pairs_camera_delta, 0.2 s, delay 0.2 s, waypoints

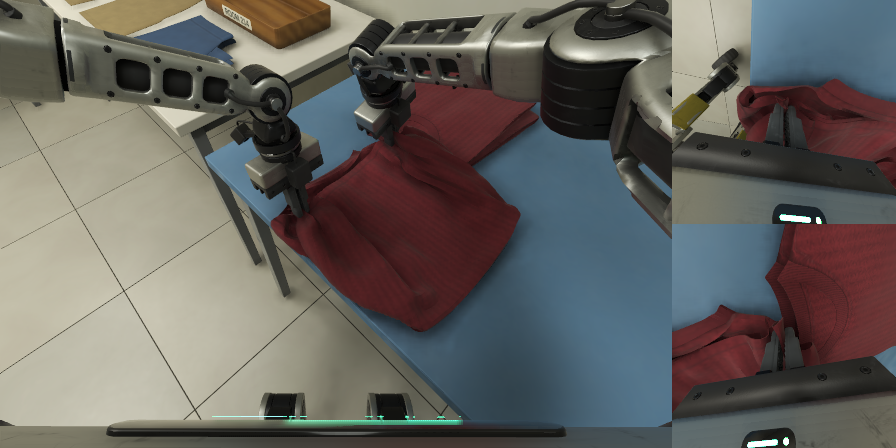R 115 -180 630, 28 35 89, 67 -74 8, 6. L -65 -29 547, 15 67 73, 73 -57 38, 4. Base. Head 0 56. Camera 1263, 0 -56 -83

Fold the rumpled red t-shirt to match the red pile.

R: position x=+3 y=-4 z=-8 rotation rx=-0.3 ry=+0.0 rz=+0.1 grip=-1 | L: position x=+1 y=-7 z=-12 rotation rx=-0.1 ry=-0.2 rz=+0.1 grip=-4 | base forward=+0 left=+0 turn_left=+0.0
